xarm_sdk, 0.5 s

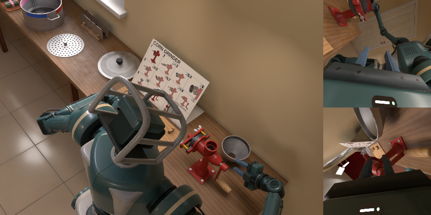R 504 -181 946, 13 88 -46, -36 -39 -85, 30. L 278 250 993, 1 -100 0, -52 -1 86, 46. Base. Camera -306 -402 2154, 49 42 -76, 74 -67 10
right.set_servo_cartesian([504.2, -181.4, 946.2, -118.3, 15.4, -16.9])
right.set_gripper_position(229)
left.set_servo_cartesian([278.5, 250.4, 992.7, 89.9, -31.1, 0.9])
left.set_gripper_position(353)
base.move(0.0, 0.0, 0.0)

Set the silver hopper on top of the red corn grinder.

right.set_servo_cartesian([523.4, -166.4, 944.3, -138.2, 19.8, -30.5])
base.move(0.0, -0.2, 0.0)
